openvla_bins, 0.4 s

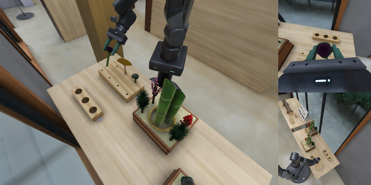R -176 -243 725, -51 86 8, -83 -51 23, 51. Camera 736, 0 -58 -82

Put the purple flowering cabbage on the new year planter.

141 154 56 126 111 158 87
